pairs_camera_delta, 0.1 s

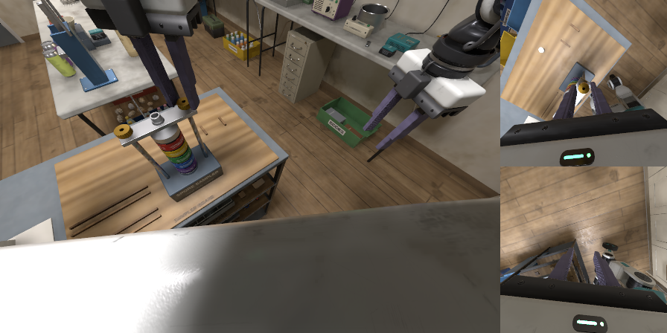R 317 -79 417, 0 50 87, 18 85 -49, 50. L -132 -131 325, 0 50 87, 98 15 -9, 35. Base. Head -6 60. Camera 484, 0 -50 -87

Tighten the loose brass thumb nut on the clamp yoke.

R: position x=+0 y=+0 z=+0 | L: position x=+0 y=+0 z=+1 rotation rx=+0.0 ry=-13.4 rz=-23.5 | base forward=+0 left=+0 turn_left=+0.0
